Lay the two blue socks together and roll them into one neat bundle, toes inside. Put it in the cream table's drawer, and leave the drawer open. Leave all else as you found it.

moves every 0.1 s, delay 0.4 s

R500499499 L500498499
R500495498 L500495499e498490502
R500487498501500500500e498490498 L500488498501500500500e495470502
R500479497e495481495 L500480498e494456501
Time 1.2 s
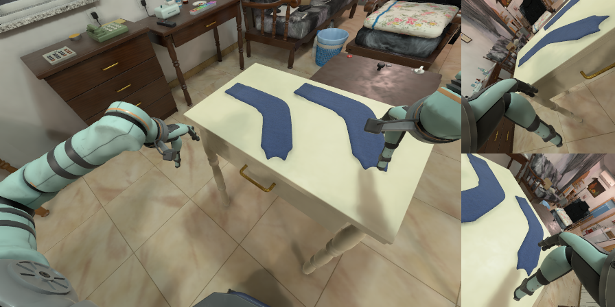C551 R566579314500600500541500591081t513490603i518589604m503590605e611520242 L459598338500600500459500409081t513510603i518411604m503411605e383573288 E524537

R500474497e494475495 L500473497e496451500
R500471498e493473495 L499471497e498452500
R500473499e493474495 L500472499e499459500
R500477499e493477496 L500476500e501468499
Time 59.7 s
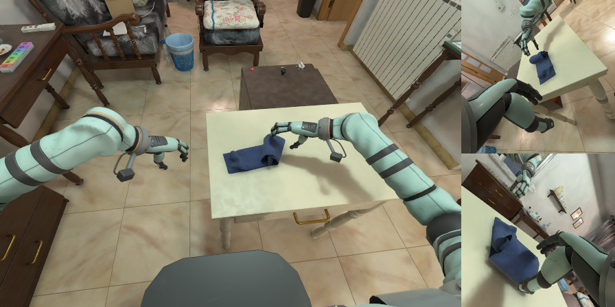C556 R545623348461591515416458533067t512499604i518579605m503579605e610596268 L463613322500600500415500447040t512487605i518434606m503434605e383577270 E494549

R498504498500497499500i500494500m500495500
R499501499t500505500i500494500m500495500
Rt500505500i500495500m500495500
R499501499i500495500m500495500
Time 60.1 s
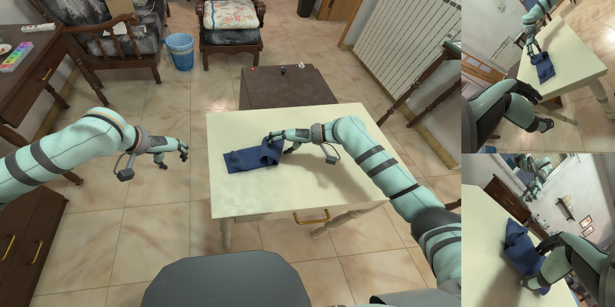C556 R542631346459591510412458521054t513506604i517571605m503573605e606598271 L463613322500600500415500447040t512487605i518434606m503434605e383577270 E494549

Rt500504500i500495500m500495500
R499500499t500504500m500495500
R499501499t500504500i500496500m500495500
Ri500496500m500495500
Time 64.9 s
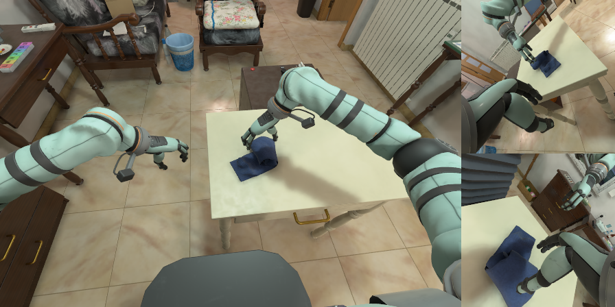C556 R527618342510599503403510480073t512496605i518582605m503582605e595577300 L463613322500600500415500447040t512487605i518434606m503434605e383577270 E494549

R503503499499501507500
R500500499
hold
hold
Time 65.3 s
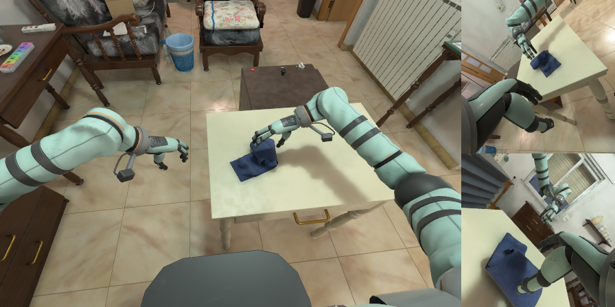C556 R532622343463593494409462485073t512496605i518582605m503582605e599591287 L463614322500600500415500447040t512487605i518434606m503434605e383577270 E494549

R501495498500494500500
R503492498500489500500
R504492499500487500500
R504494499500488499500
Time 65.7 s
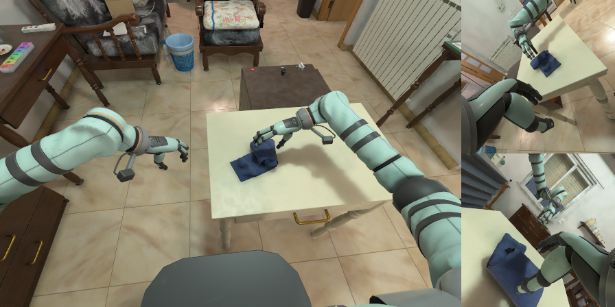C556 R532622343460592494410460485073t512496605i518582605m503582605e599592286 L463614322500600500415500447040t512487605i518434606m503434605e383577270 E494549

R506501498500491499500
R508507497500495500500
R506505498500498500500
hold
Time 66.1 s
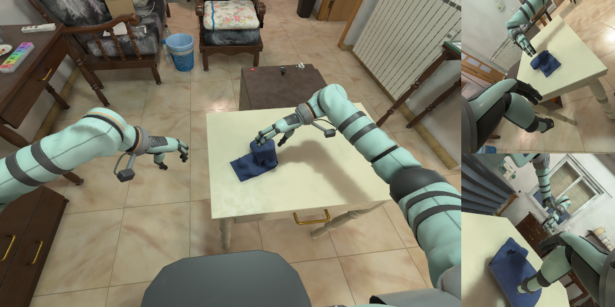C556 R534620343462592488413460471073t512496605i518582605m503582605e597589290 L463614322500600500415500447040t512487605i518434606m503434605e383577270 E494549

R500499499
hold
R499500499t500503500i500497500m500497500
R498507500500503500500t500505500i500495500m500495500
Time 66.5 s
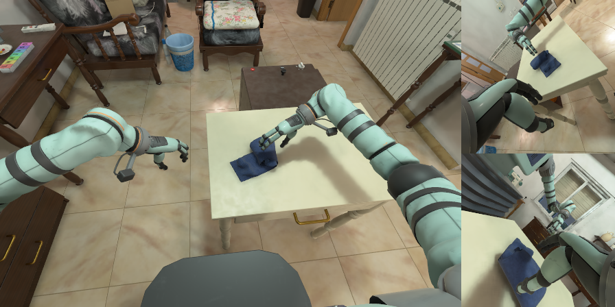C556 R536622342463592485415460466073t512496605i518582605m503582605e596588292 L463614322500600500415500447040t512487605i518434606m503434605e383577270 E494549

R496514502500506500500m500495500
R495517502500507500500t500504500i500496500m500495500
R495516502501507500500t500504500i500495500m500495500
R497511501501505500500t500504500i500495500m500495500
R499505499500503500500t500504500i500495500m500495500
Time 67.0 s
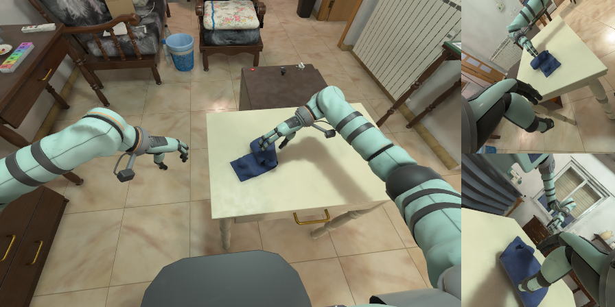C556 R536625343463592486414460468066t513500605i518578605m503579605e595589291 L463614322500600500415500447040t512487605i518434606m503434605e383577270 E494549

R499501499t500504500i500495500m500495500
R499501499t500504500i500495500m500495500
Rt500505500i500495500m500495500
R499501499t500505500i500495500m500495500
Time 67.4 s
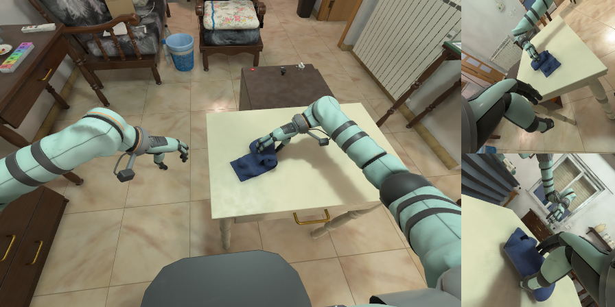C556 R534631344461592489412460476057t513504605i518573605m503573605e594593289 L463614322500600500415500447040t512487605i518434606m503434605e383577270 E494549

R498501499t500505500i500495500m500495500
Rt500505500i500495500m500495500
R499501498t500504500i500495500m500495500
Rt500504500i500495500m500495500
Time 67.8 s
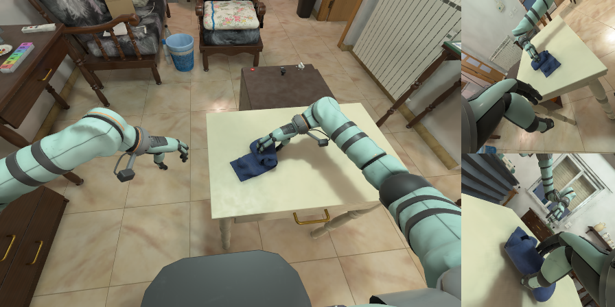C556 R534632344462592490411460476047t513508604i518568605m504568605e593594289 L463614322500600500415500447040t512487605i518434606m503434605e383577270 E494549

R499501498t500504500i500495500m500495500
Rt500504500i500494500m500495500
R499501499t500504500i500494500m500495500
R499501499t500504500i500494500m500495500
